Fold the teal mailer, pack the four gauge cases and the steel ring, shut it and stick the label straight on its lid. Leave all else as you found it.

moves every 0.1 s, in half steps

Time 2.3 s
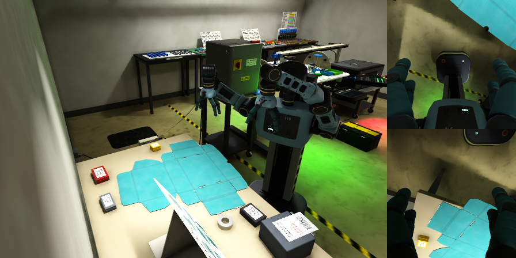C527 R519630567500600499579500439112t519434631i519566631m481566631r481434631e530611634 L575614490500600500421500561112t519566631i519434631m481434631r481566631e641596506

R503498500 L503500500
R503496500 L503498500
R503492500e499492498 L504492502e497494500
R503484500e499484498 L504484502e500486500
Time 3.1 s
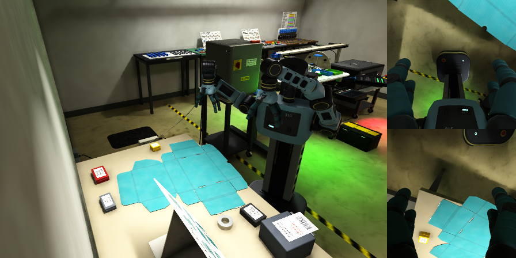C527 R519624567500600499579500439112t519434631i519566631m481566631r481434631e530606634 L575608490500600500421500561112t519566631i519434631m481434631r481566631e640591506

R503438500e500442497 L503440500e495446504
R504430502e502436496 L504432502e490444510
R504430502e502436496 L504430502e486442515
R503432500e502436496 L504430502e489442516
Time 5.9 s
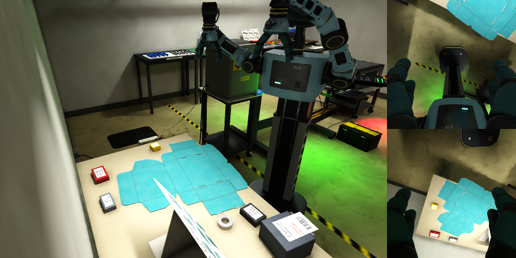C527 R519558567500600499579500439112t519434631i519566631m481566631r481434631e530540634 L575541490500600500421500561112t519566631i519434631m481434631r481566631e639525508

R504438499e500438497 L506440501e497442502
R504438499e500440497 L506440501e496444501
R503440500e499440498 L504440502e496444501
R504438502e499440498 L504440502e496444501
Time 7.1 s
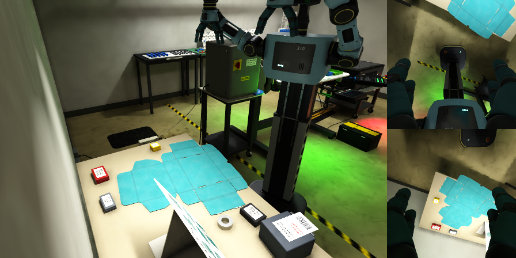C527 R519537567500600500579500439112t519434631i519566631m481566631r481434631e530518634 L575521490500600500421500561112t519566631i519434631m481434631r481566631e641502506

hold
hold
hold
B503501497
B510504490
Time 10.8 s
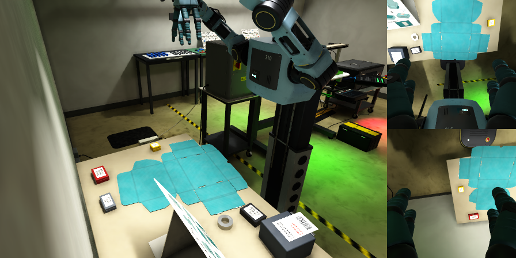C527 R484537565500600500537500407112t519434631i519566631m481566631r481434631e528518617 L494521470500600500463500593112t519566631i519434631m481434631r481566631e558502451

hold
hold
hold
hold
hold
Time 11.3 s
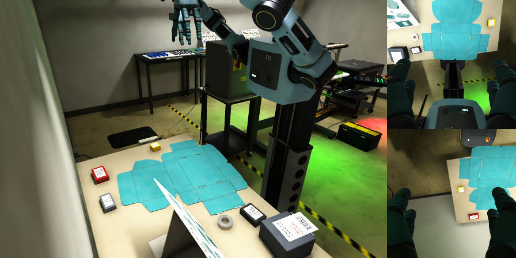C527 R485537565500600499537500407112t519434631i519566631m481566631r481434631e528518617 L494521470500600500463500593112t519566631i519434631m481434631r481566631e558502451

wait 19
L503502499
L498510506506502500500
L489522517514502502500
L478538532526504504500
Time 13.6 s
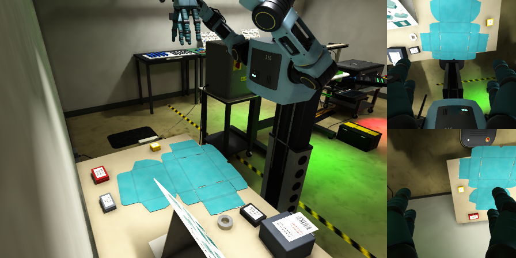C527 R485537565500600499537500407112t519434631i519566631m481566631r481434631e528518617 L493522471500600502464498593112t519566631i519434631m481434631r481566631e558503450

L469554550539504505500
L464564572552504506500e485528457
L462570593567502506500e484534448
L467566614583494503500e483542437
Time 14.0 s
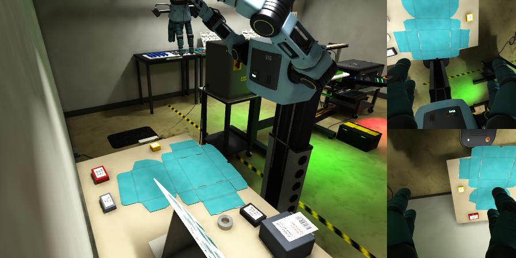C527 R485537565500600499537500407112t519434631i519566631m481566631r481434631e528518617 L487531481498597526466475591112t519566631i519434631m481434631r481566631e556506444

L474556628598486497500e483554426
L482536635610474489500e484566418
L487514628620462475500e489578411
L487490611627448463500e495588407
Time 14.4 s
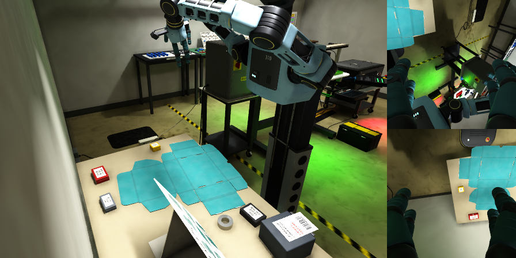C527 R485537565500600499537499407112t519434631i519566631m481566631r481434631e528518617 L483538503497570571456435562112t519566631i519434631m481434631r481566631e553515433

L484472582630436447500e502598404
L477470547627424431500e513604404
L468490509618416416500e520610409
L463538480600412407500e527612418
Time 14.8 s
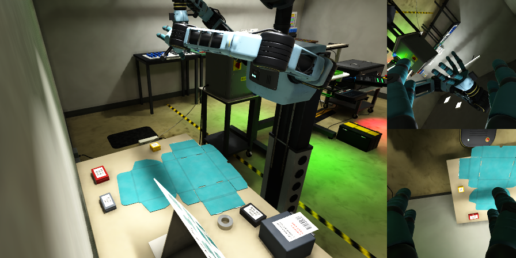C527 R485537565500600499537499407112t519434631i519566631m481566631r481434631e528518617 L479533515478515596423436493112t519566631i519434631m481434631r481566631e554529419

L465602464575410405500e527608433
L476664453549410406500e525604450
L489708437527410403500e528598457
L496730410514406398500e528600468
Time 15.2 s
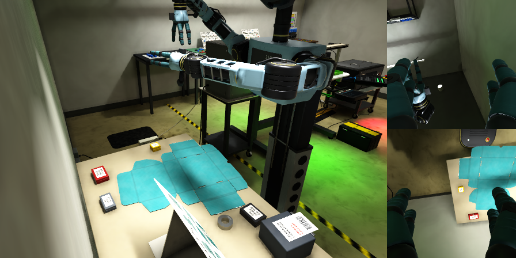C527 R485537565500600499537499407112t519434631i519566631m481566631r481434631e528518617 L472552508438505579421489439112t519566631i519434631m481434631r481566631e558545409

L505740377507404388500e533598472
L524744352503404382500e538596476
L557742344500408377500e540588482
L595730351494418377500e544580483
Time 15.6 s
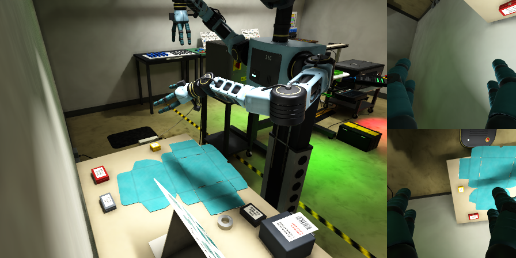C527 R485537565500600499537499407112t519434631i519566631m481566631r481434631e528518617 L473590487423547543467528410112t519566631i519434631m481434631r481566631e564561405

L630708372491432380500e541572489
L655678395488446385500e540564492
L664644416488458396500e536556497
L659612433488470407500e533546498
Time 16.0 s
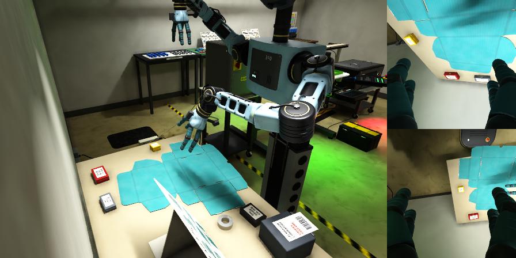C527 R485537565500600499537500407112t519434631i519566631m481566631r481434631e528518617 L494621468455587518517528406112t519566631i519434631m481434631r481566631e571572403

L644582449489480420500e528538501
R503500499 L621556463492486434500e522530500
L592536475494492450500e514522502
L561520484496494468500
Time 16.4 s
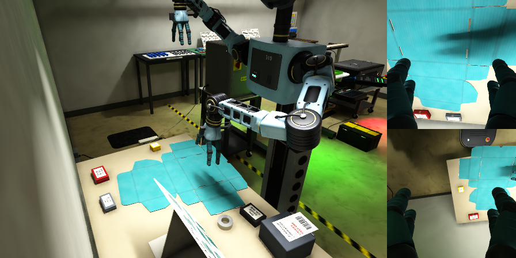C527 R485537565500600499537500407112t519434631i519566631m481566631r481434631e528518617 L513631462486598512533516407112t519566631i519434631m481434631r481566631e576577402

hold
L517504496
hold
L504500500499500497500
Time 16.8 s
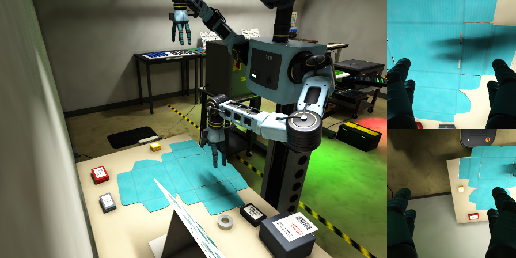C527 R485537565500600500537500407112t519434631i519566631m481566631r481434631e528518617 L518633460496599510536511407112t519566631i519434631m481434631r481566631e577577402

hold
hold
hold
R503502497499498497500
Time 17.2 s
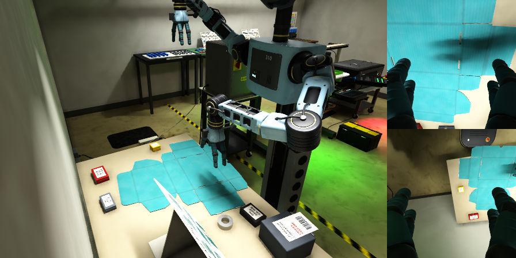C527 R485537565500600499537500407112t519434631i519566631m481566631r481434631e528518617 L518633460497599509536510407112t519566631i519434631m481434631r481566631e576577403

R506508490498492495500
R510520480494484489500
R513534469490476483500
R519546458485468474500
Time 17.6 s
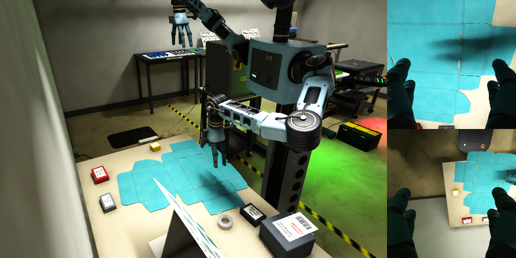C527 R486541561506600496545494411112t519434631i519566631m481566631r481434631e527518617 L518633460496599509536510407112t519566631i519434631m481434631r481566631e576577403

R526558446479460468500
R536566437473452461500
R546574428464448455500
R557576424455444447500e459546490
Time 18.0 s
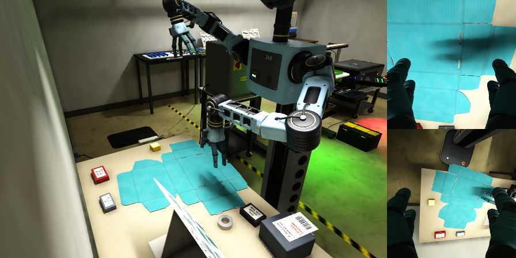C527 R491551551529595487562471427112t519434631i519566631m481566631r481434631e522521615 L518633460496599509536510407112t519566631i519434631m481434631r481566631e576577403

R567576419444444441500
R575570416433446436500
R582562415424454432500
R585550414415464429500
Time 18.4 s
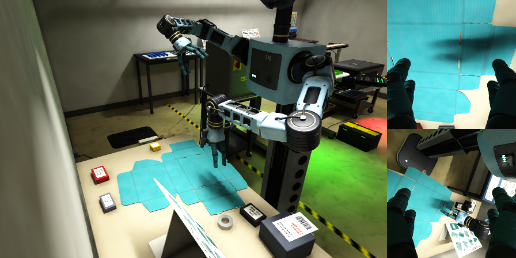C527 R503562538564571472562430463112t519434631i519566631m481566631r481434631e516529613 L518633460496599509536510407112t519566631i519434631m481434631r481566631e576578403

R582538415407476426500e471576497
R573526417402492423500e475586498
R556518421402510423500e482592501
R536512426404530424500e493594508
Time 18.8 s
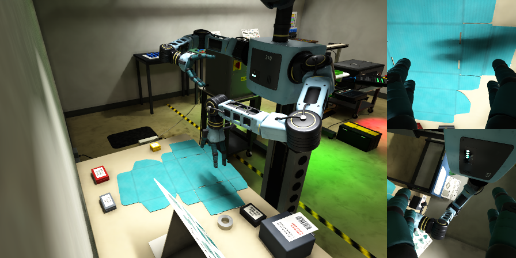C527 R514565524585520452529405511112t519434631i519566631m481566631r481434631e511541613 L518633460496599509536510407112t519566631i519434631m481434631r481566631e576577403

R512514434412550425500e504592510
R487524441422568427500e512590513
R465544449437584431500e521586517
R446570457457596435500e530584521
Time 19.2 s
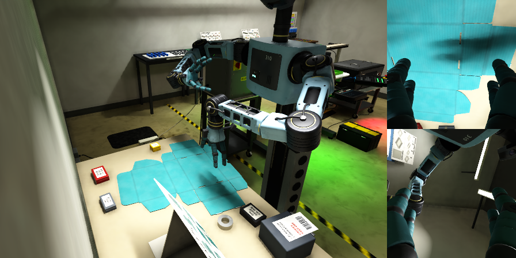C527 R512567514562465430502411546112t519434631i519566631m481566631r481434631e512555614 L518633460496599510536510407112t519566631i519434631m481434631r481566631e576578403

R435600469480606438500e540578525
R425640476509614445500e547568528
R418684478544618460500e550554531
R420710478581604477500e546536530
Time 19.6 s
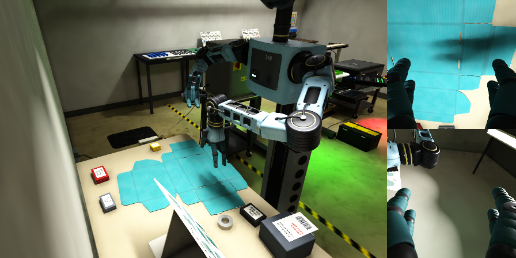C527 R498588509501459409506409541112t519434631i519566631m481566631r481434631e518566618 L518633460496599510536510407112t519566631i519434631m481434631r481566631e576577403

R433710484605578491500e537518526
R452690496616548502500
R471664512615522504500
R491642529611504504500
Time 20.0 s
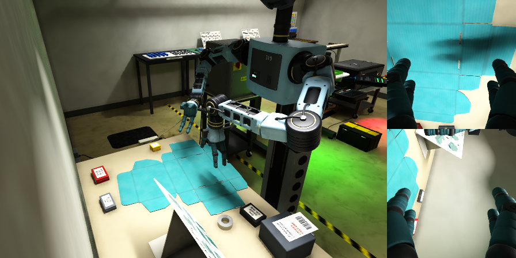C527 R489619508475514404510402483112t519434631i519566631m481566631r481434631e523569621 L518633460496599510536510407112t519566631i519434631m481434631r481566631e576578403

R509620542603490501500
R526602554596480498500
R535582562587472494500e506490507
R544566567577468492500e505492504
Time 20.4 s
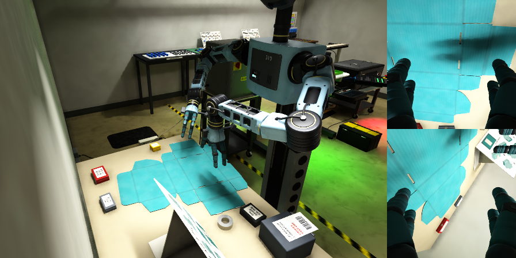C527 R492636516483559421513422439112t519434631i519566631m481566631r481434631e524567623 L518633460496599509536510407112t519566631i519434631m481434631r481566631e576578403

R552550569567464489500e505494504
R555536568559462487500e503494503
R555526566551464486500e503496503
R551516560544466488500
